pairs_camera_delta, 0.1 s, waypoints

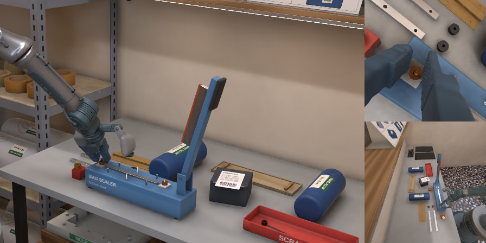R -253 118 1859, 15 57 80, 98 2 -20, 18. Base. Camera 854, 4 -94 -34

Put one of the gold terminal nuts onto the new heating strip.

position x=+2 y=-7 z=-3 rotation rx=+0.0 ry=+0.0 rz=-0.1 grip=+3 | base forward=+0 left=+1 turn_left=+0.0
